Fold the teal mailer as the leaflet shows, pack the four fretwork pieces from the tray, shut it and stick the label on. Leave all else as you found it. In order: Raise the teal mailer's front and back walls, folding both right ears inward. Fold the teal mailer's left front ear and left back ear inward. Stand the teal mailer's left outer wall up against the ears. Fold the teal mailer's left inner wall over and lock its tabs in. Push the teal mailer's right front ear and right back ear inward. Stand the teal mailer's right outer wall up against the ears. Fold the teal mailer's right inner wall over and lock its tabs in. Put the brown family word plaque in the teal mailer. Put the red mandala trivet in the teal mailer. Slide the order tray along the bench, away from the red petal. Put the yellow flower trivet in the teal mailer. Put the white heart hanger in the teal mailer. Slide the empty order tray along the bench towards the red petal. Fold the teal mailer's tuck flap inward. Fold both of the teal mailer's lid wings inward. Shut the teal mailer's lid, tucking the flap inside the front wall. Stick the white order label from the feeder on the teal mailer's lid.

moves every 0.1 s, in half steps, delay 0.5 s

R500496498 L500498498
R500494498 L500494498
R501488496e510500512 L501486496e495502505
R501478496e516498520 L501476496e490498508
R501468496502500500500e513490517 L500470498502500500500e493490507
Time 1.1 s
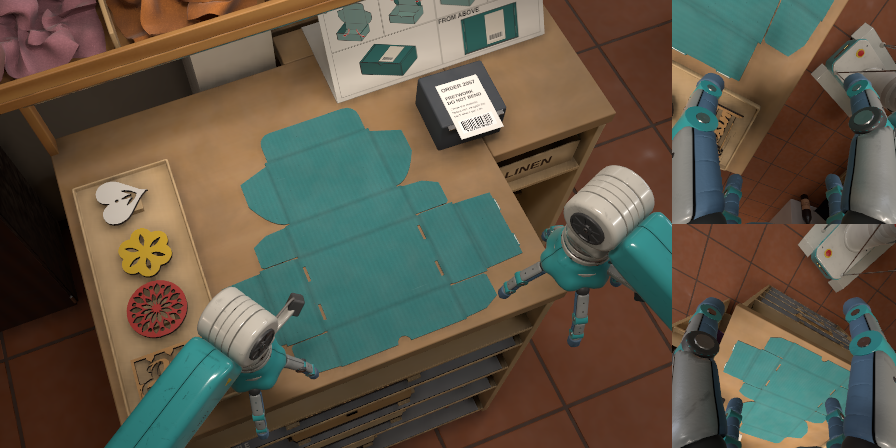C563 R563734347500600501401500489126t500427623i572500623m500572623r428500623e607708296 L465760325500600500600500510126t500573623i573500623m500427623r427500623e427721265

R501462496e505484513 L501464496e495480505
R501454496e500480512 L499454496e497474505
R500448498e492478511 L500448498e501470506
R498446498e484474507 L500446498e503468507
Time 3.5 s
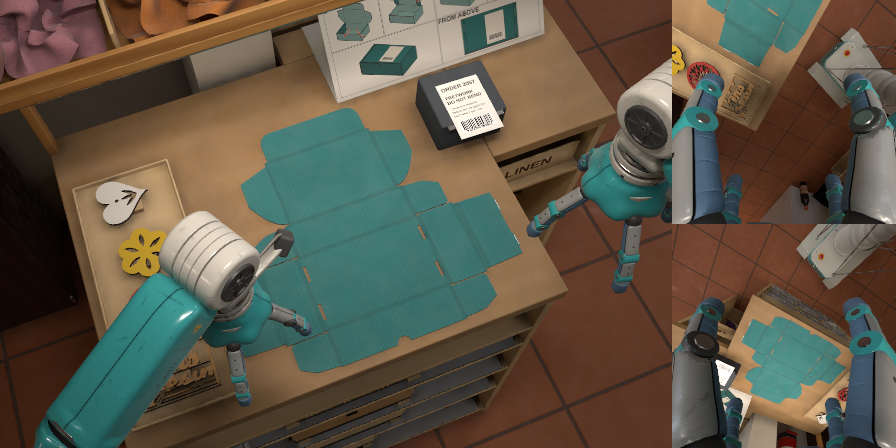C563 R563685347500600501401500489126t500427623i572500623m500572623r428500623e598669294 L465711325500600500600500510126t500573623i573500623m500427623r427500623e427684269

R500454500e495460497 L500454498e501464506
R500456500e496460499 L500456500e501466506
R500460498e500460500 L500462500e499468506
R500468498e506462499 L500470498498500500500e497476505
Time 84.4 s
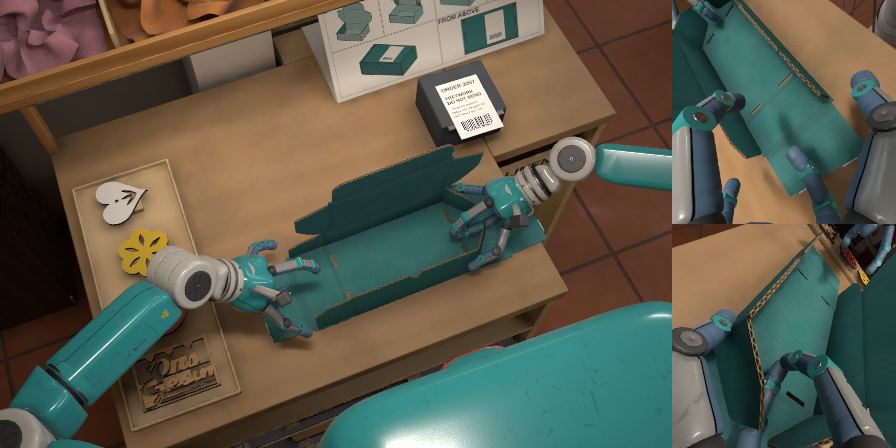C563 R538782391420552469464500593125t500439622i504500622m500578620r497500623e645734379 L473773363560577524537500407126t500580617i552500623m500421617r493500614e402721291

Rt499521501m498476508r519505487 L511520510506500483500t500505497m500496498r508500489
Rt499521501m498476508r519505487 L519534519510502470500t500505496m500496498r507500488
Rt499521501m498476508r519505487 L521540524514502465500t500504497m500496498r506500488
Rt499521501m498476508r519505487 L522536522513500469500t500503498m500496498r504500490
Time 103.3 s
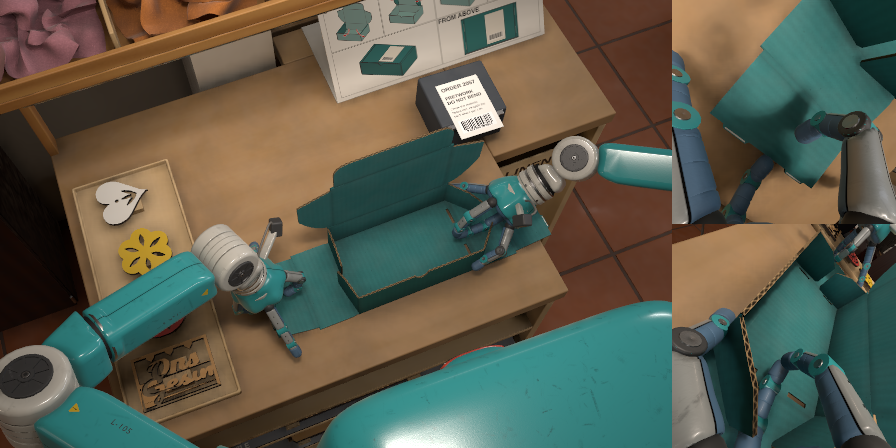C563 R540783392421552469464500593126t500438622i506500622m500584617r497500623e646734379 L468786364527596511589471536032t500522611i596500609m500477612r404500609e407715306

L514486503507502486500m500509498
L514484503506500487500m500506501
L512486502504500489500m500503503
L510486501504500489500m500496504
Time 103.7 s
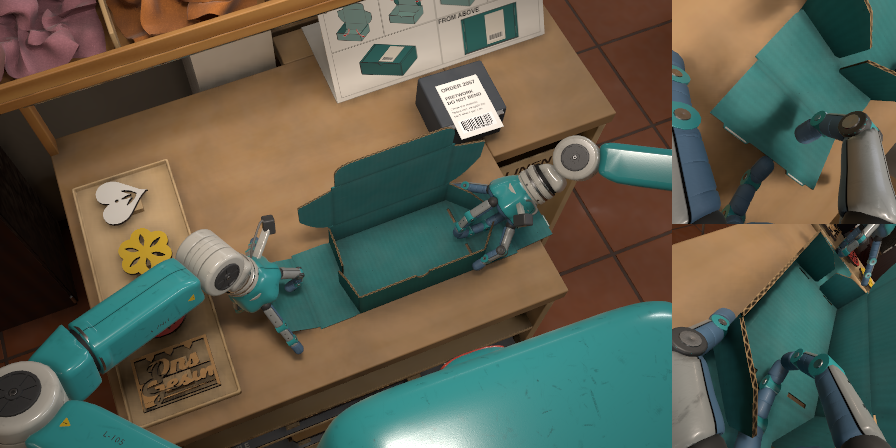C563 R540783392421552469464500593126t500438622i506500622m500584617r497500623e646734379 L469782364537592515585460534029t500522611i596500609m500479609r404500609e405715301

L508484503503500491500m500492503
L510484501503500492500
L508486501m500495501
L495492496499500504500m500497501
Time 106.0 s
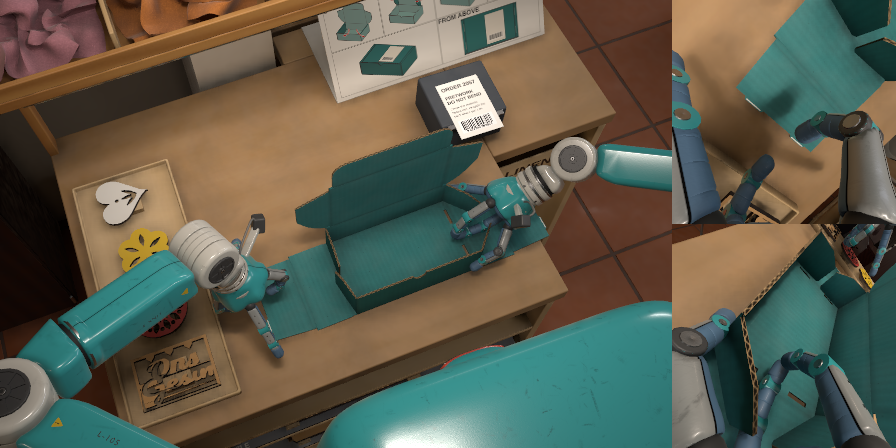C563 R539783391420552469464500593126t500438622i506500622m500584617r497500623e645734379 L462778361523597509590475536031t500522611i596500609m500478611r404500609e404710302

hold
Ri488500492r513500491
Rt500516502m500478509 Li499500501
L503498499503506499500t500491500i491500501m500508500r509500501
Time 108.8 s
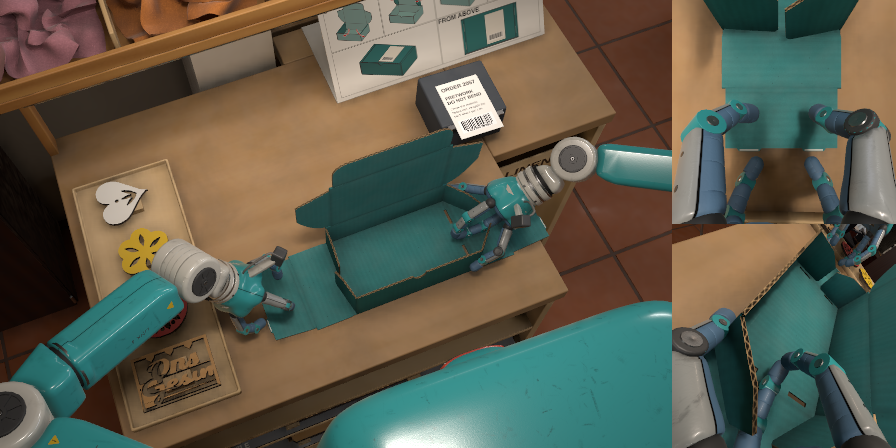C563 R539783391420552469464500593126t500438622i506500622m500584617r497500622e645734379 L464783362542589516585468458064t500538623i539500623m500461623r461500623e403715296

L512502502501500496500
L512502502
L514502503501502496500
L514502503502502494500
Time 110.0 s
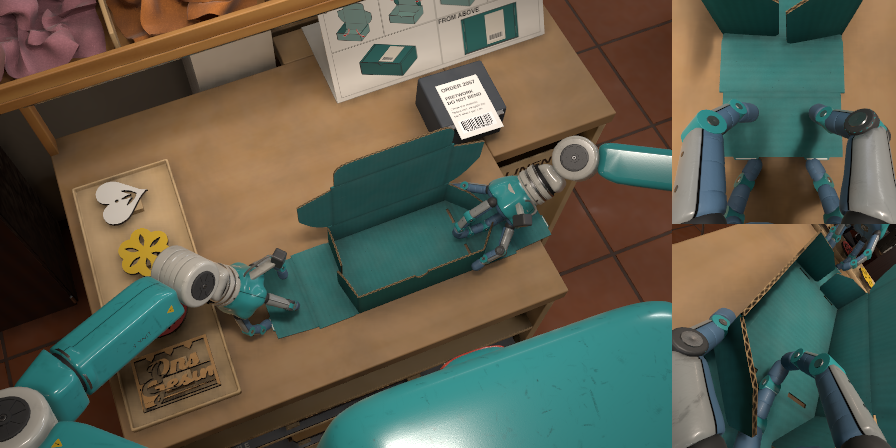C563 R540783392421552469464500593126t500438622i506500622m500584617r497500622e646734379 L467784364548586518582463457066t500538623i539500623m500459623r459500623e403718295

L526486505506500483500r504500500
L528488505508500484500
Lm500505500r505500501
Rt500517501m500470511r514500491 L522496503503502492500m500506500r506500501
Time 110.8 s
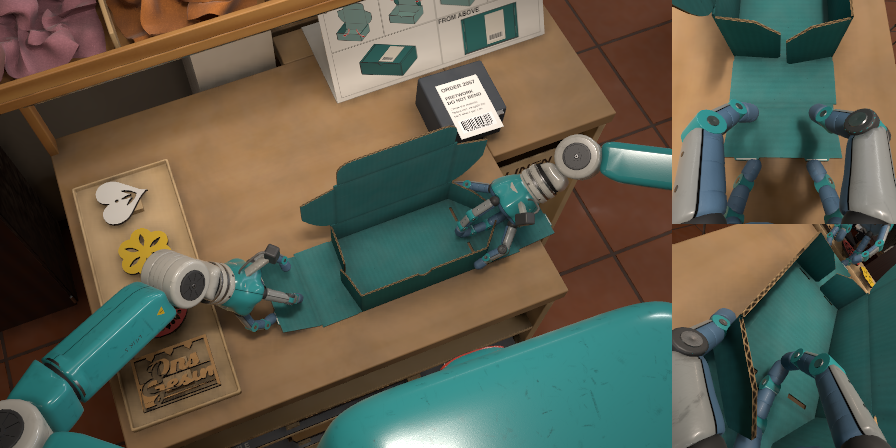C563 R540783391420552469464500593126t500439622i506500622m500584617r497500622e646734379 L470779365557579523578456455065t500538623i539500623m500460623r460500623e402719293

R500502500 L515480505508500482500m500499500
R501502498 L521472505510500478500
Rm500472511 L525464509511500474500
L528460510511500474500
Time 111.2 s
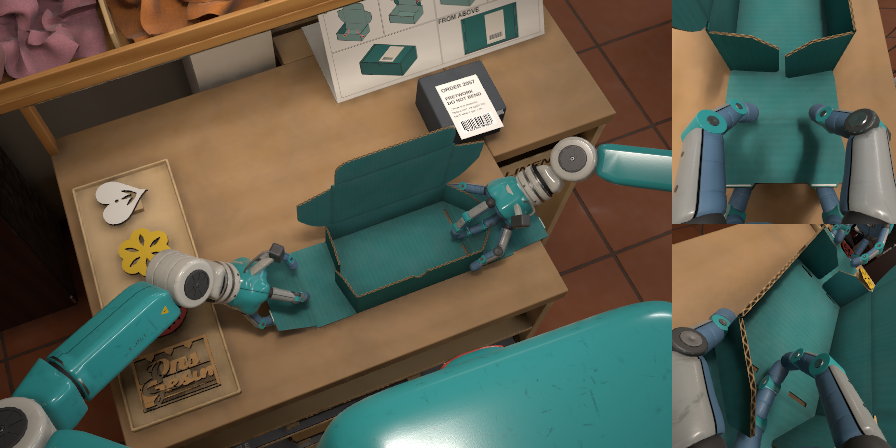C563 R539783391420552469464500593126t500438622i506500622m500584617r497500622e645734379 L471780365559577523577455454062t500538623i539500623m500463623r463500623e403719293

L528462510509500475500
L520476505505500485500
L508490501502500494500
hold
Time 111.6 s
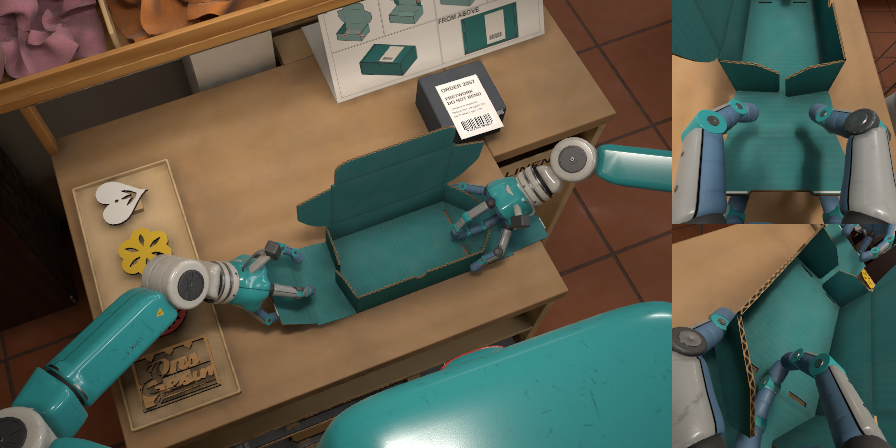C563 R539783391420552469464500593126t500438622i506500622m500584617r497500622e645735379 L475774367570566528569447451064t500538623i539500623m500461623r461500623e402723291

hold
L515482505508502482500
L530466510515502463500
L542468514519500452500
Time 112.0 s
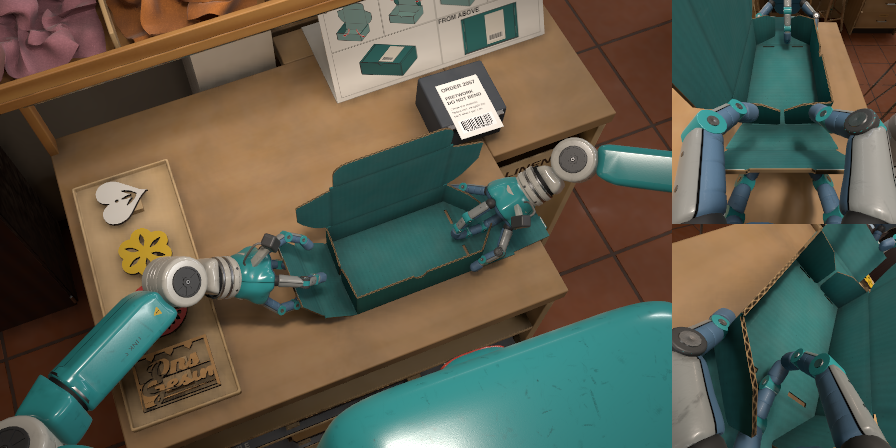C563 R539783391420552469464500593126t500438622i506500622m500584617r497500622e645735379 L479769368577556530563441449064t500538623i539500623m500461623r461500623e403726290

L545480516521500450500m500502499
Rm500473511 L531510509516500461500
L514534503m500502500e533558490
L505544504496500511500e502496513
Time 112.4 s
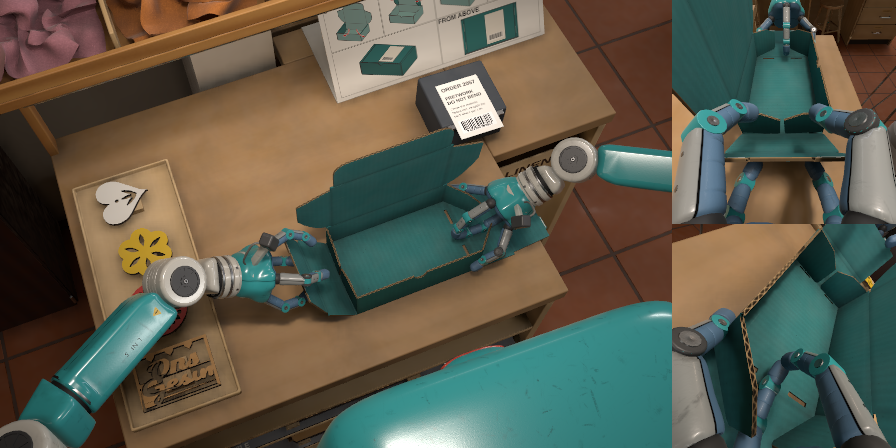C563 R539783391420552469464500593126t500438622i506500622m500584617r497500622e645735379 L482765369584543532554436445064t500538623i539500623m500461623r461500623e404732288

L504540506486500533500
L503522503490500528500
L500510500
Lm500499500
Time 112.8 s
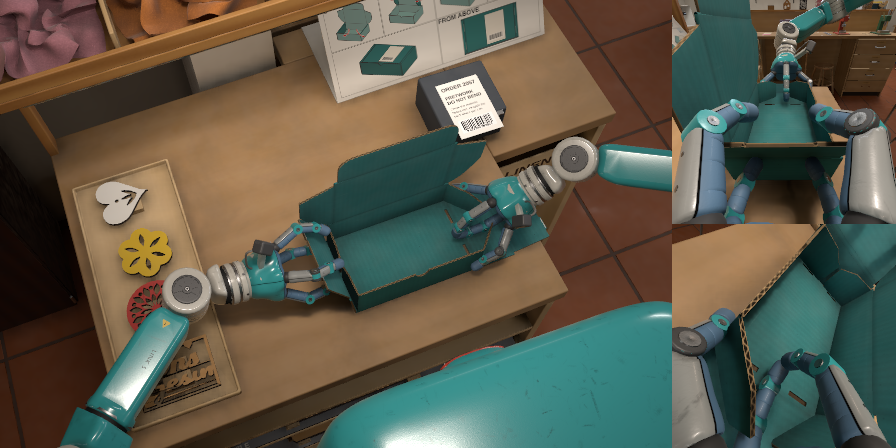C563 R540783391420552469464500593126t500438622i506500622m500584617r497500622e646735379 L488766372592516536537430439064t500538623i539500623m500461622r461500623e413749285

Li498500500
L503504499499500497500t500498500i497500500
Rm500474510 L501486496504502482500
L502464494510502470500
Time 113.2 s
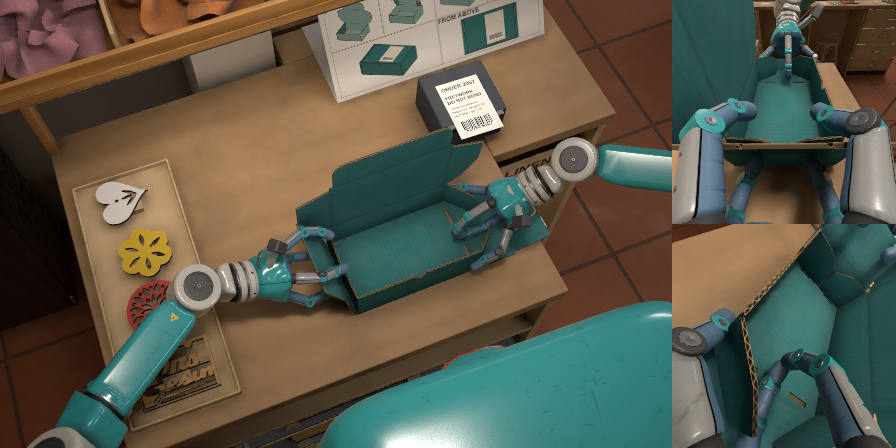C563 R539783391420552470464500593126t500438622i506500622m500584617r497500622e645735379 L488771373588533535548434442064t500540623i540500623m500463623r462500623e409741290

L505446498512502472500i497500500
L511444499508502484500i499500500
L520460505502500494500i501500500m500502501r501500500
L524480510500500500500
L526490509499502502500m500505500
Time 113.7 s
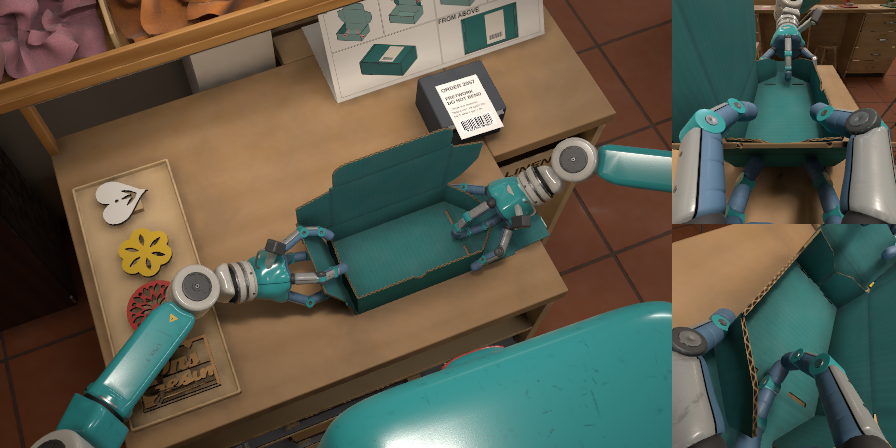C563 R539783391420552469464500593126t500438622i506500622m500584617r497500622e646735379 L488769372590525535542431441065t500539623i539500623m500460623r461500623e411746287

L528494510499502504500m500505500
L524496504m500506500r503500500
Lr504500500
Lm500507500
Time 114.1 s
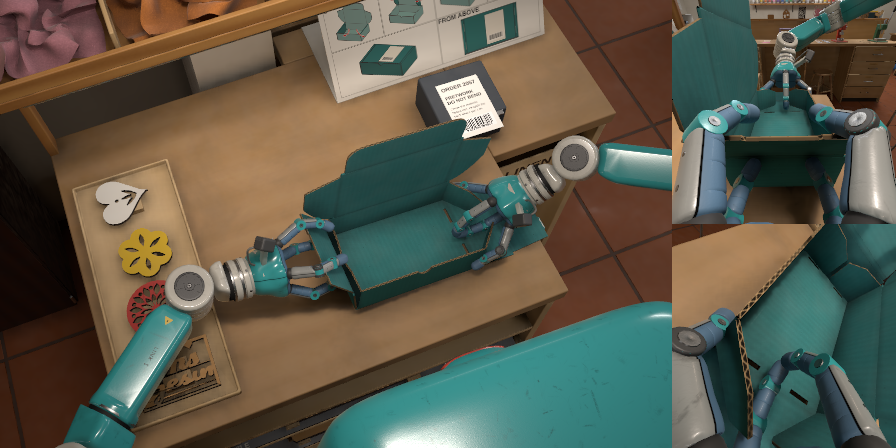C563 R540782391420552469464500593126t500438622i506500622m500584617r497500622e646734379 L490760373592515536536430438067t500539623i538500623m500458623r460500623e412747288

hold
Lt500504500i505500500m500503500r500500501
L515498501502502494500t500515500i514500500m500493501r490500501
L513500500t500525499i521500500m500481501r478500500
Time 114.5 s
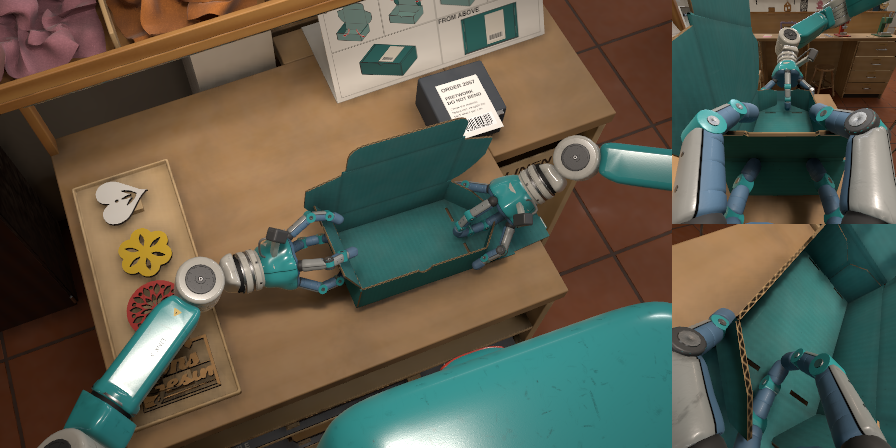C563 R540782392420552470464500593126t500438622i506500622m500585617r497500622e646734379 L492760374591519536538430439067t500539623i539500623m500458623r459500623e411745291

L511500499505502493500t500526497i518500499m500476500r473500499
L511500499i511500499m500477498r475500497
L509502499502502494500t500501500m500484498r482500497
L505502498502502494500t500494502i502500500m500492498
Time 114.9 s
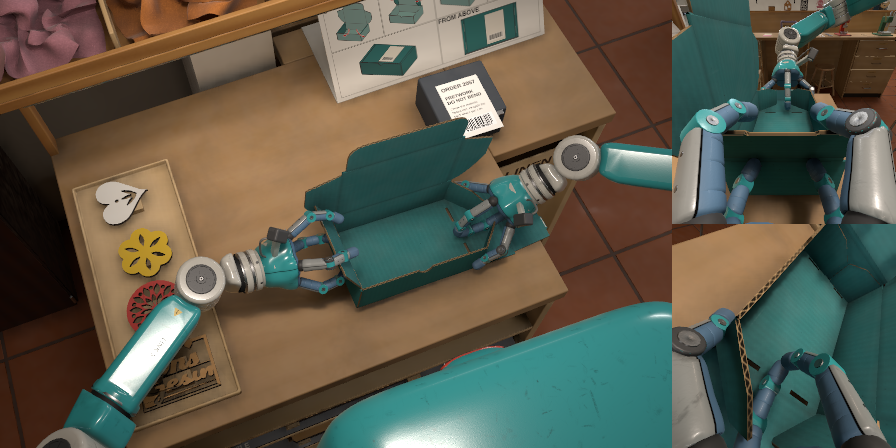C563 R540782392420552469464500593126t500438622i506500622m500585617r497500622e646734379 L493760374591518536538430439073t500545623i544500623m500458623r459500623e412745291

L503502499503500492500m500498499r497500499
L501502498m500502500r502500500
L501504496502502494500m500503501r505500501
L499504497m500505502r507500502
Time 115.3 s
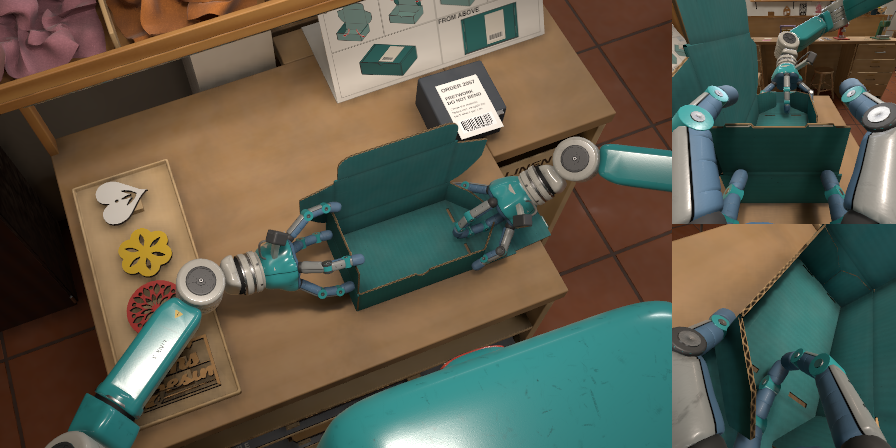C563 R540783392420552470465500594126t500439622i506500622m500585617r497500622e646734379 L493760374592515536536430438123t500568621i561500623m500432622r430500621e413747290

L499504497501502496500m500506502r508500502
L501502498501500496500m500507502r508500502
L501502496502500494500m500508502r508500502
L499502496m500508501r508500502
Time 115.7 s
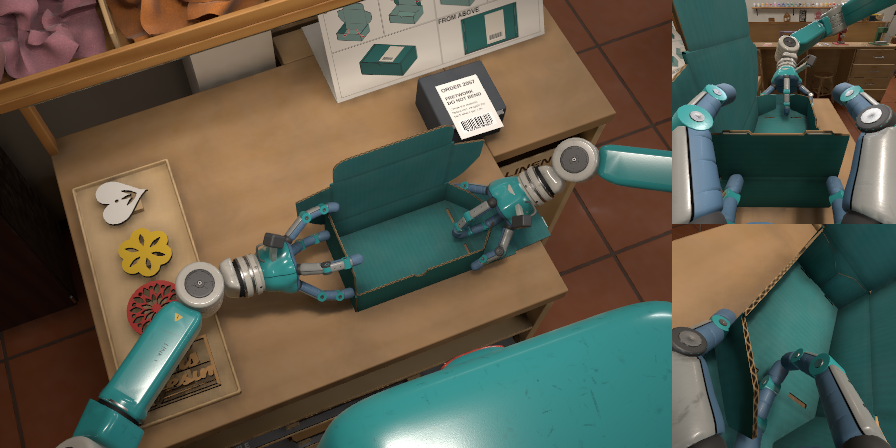C563 R540783392420552470465500594126t500439622i506500622m500585617r497500622e646734379 L492761374592512536534430437119t500562623i562500623m500430621r428500620e414749288

L499502496501502496500m500508501r508500502
L501502496501502496500m500507501r507500502
L503500499501502496500m500506501
L503498499
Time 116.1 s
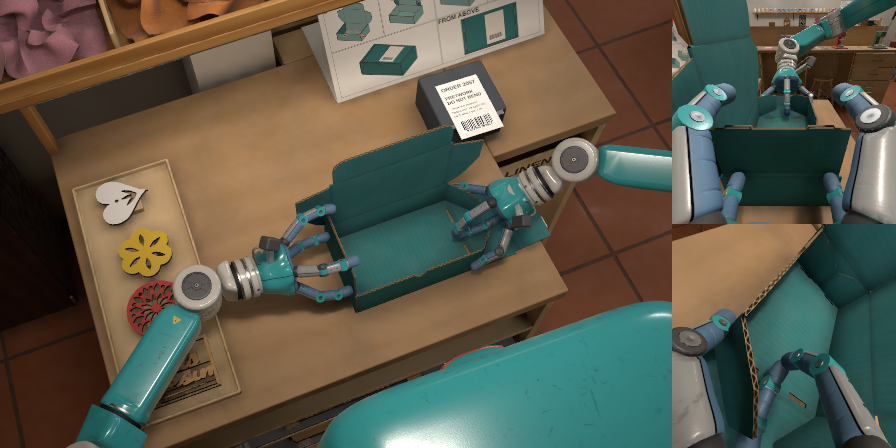C563 R540783391420552470464500593126t500439622i506500622m500585617r497500622e646734379 L491762374593509537532430437115t500562623i562500623m500433622r434500622e415751287

Rt500517502m500475510 Lm500505502
Lr503500501
L503500499501500498500t500496500i495500500m500508501r504500500
L501500498503502491500t500488500i488500500m500512500r510500499
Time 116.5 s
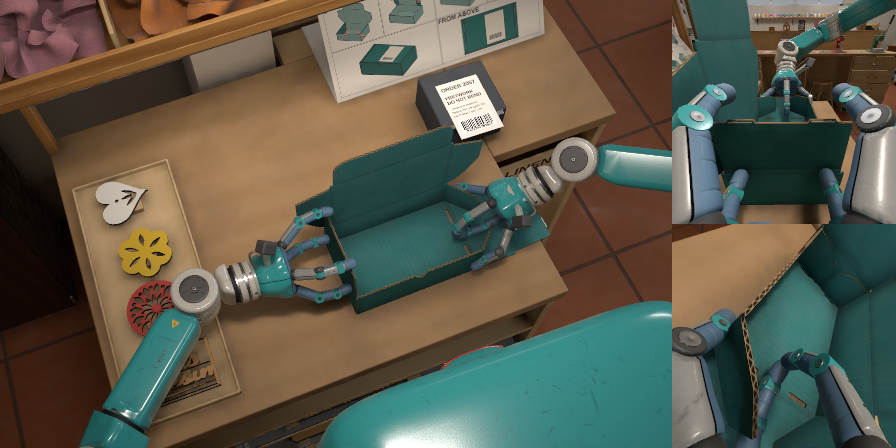C563 R540783391420552469464500593126t500439622i506500622m500584617r497500622e646735379 L491762373593507536530430436111t500562623i562500623m500438623r439500623e416753286

L498502499506504483500i488500500
L499502497508504482500t500491500i488500500m500511500r510500500
L499504496508502484500t500495500i488500500m500512500r512500500
L501502496504502489500t500496500i489500500m500513500r511500500
L505502498t500495500i495500500m500513500r505500500
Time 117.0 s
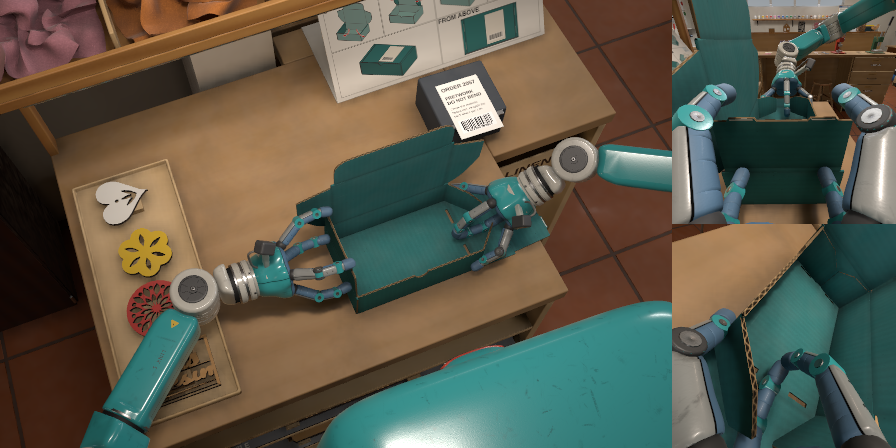C563 R540783391420552469464500593126t500439622i506500622m500584617r497500622e646735379 L490762373593506537530430436105t500560623i559500623m500441623r442500624e417754286

R496500499 L504502499t500493500i496500500m500506500r504500500
L505502498t500493500i498500500m500505501
L505502498m500505501
L507502498t500498499i495500499m500505500r505500499
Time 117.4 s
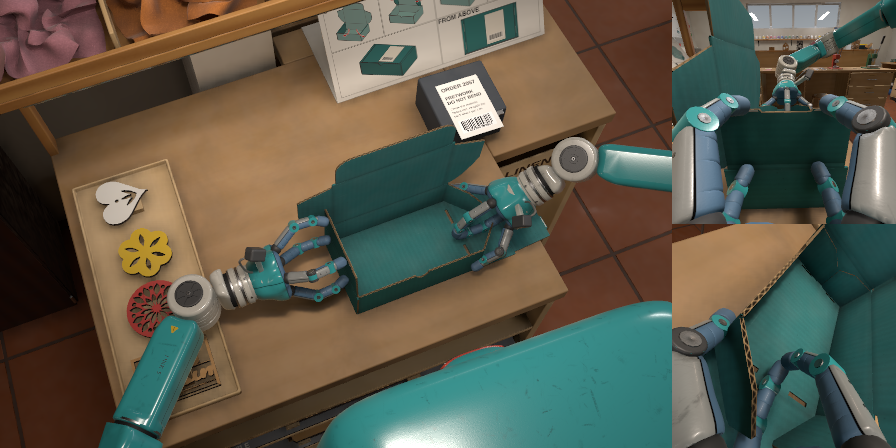C563 R540783391420552469464500593126t500438622i506500622m500584617r497500622e645735379 L489764373593493536521430432085t500548623i544500623m500450623r456500623e421760284

L507502498t500493499i489500498m500512499r511500498
L508504496t500499500i501500500m500503500r499500500
Rt500518502m500477510 Li504500501
L505502498
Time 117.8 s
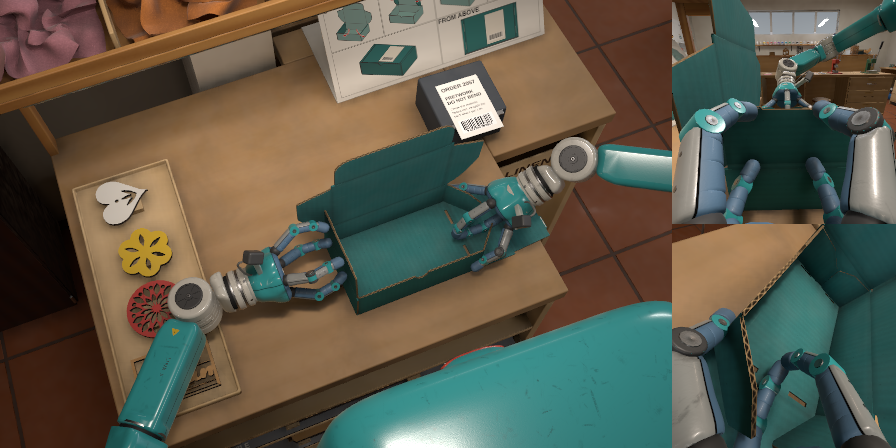C563 R540783391421552469463500593126t500438622i506500622m500584617r497500622e645735379 L489764373593492536521430432070t500541623i539500623m500457623r461500623e422761284

L504504499m500498501
Lm500498502
L507502498
L507504498m500497502
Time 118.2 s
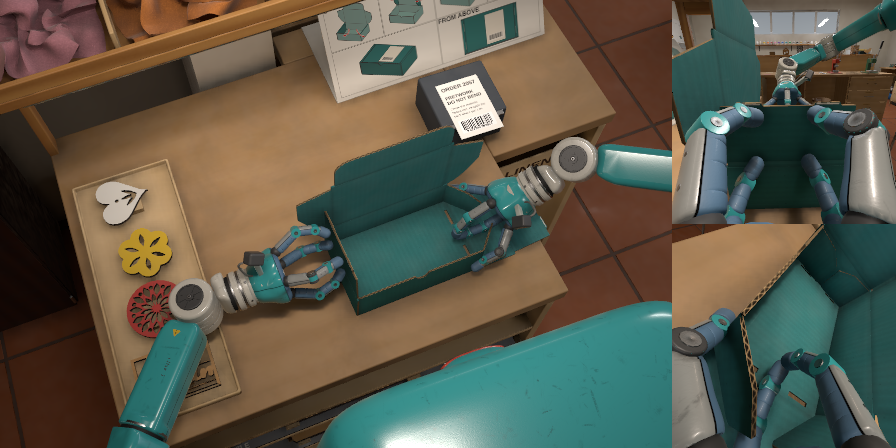C563 R540783391421552469463500593126t500438622i506500622m500584617r497500622e645735379 L489765373593492536521430432060t500537623i535500622m500463622r465500623e422761284

L509510499496502511500
L513516500490504522500m500495502e474468514
L513514500489502526500m500494502
L513512500489502526500m500492502
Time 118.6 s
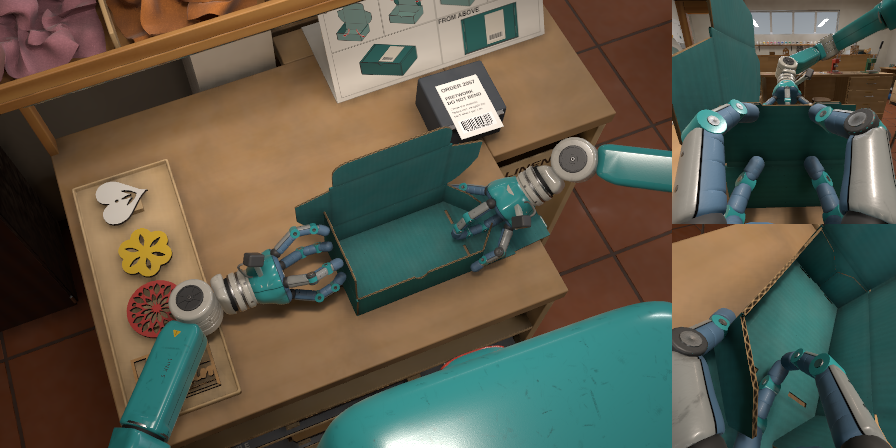C563 R540783391421552469464500593126t500438622i506500622m500584617r497500622e645735379 L489766373593492536521430432061t500538623i538500623m500463622r462500623e423761284

L513510500489502526500m500491502
L512510502490502524500m500491501
L510508501492502516500m500491501
Li499500500m500492501
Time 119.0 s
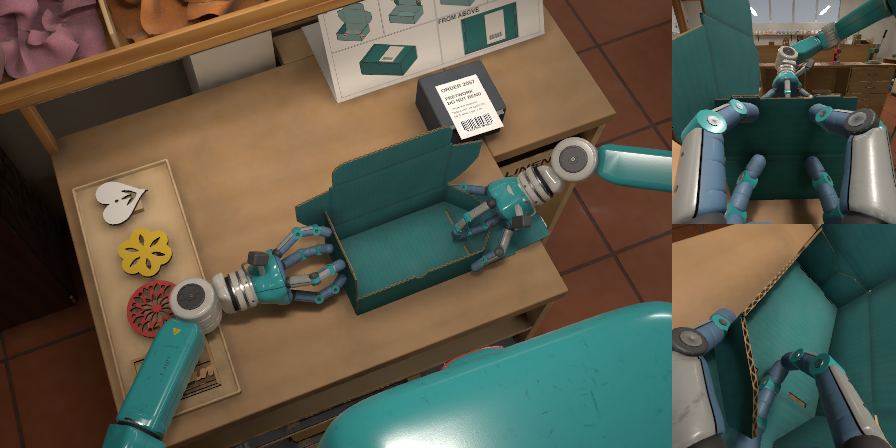C563 R540783391420552469464500593126t500438622i506500622m500584617r497500622e645735379 L489769374593503536528430434059t500538623i539500623m500466623r461500623e418756286

hold
L504500499i498500500
L506500500499502502500
L510502501495502515500i497500500m500497500
